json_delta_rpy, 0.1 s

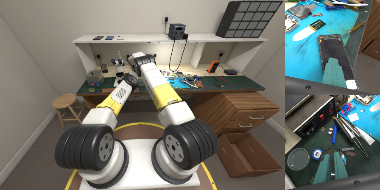R 892 -32 117, 44 -31 -84, -57 -82 0, 10. L 810 -276 27, 18 -69 -70, -97 -26 1, 0. Camera -50 -4 660, 75 -3 -66, -4 -100 0

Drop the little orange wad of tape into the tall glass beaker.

{"right": {"position": {"x": 0.5, "y": -0.5, "z": 0.0}, "grip": 0.08}}
